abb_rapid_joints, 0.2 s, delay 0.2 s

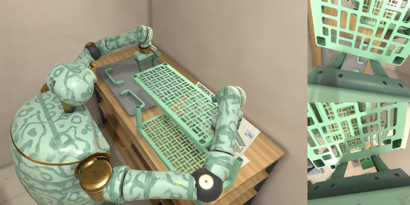R joints 108 44 -76 83 140 -136 -2, 563 -292 1108, 10 -3 -99, 99 3 10, 70. L joints 106 42 -72 87 143 -140 10, 551 259 1108, 10 2 -100, -100 -2 -10, 70. Torso joints 292. Base. Camera 27 -633 1825, 39 62 -68, 84 -54 -1
T_ROB_R: MoveAbsJ [107.9,44.2,-76.4,82.7,140.1,-135.9,-1.9], vmax, fine, tool0;
T_ROB_R: g_MoveTo 70.2;
T_ROB_L: MoveAbsJ [105.5,41.8,-72.4,87.0,142.6,-139.8,10.0], vmax, fine, tool0;
T_ROB_L: g_MoveTo 69.7;
Set_torso [291.5];
Set_base [0.0,0.0,0.0];

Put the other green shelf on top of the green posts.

T_ROB_R: MoveAbsJ [108.1,43.2,-76.6,82.7,140.9,-134.8,-0.6], vmax, fine, tool0;
T_ROB_L: MoveAbsJ [105.4,40.8,-72.1,87.3,142.7,-138.4,10.8], vmax, fine, tool0;
Set_base [0.9,-10.5,0.0];
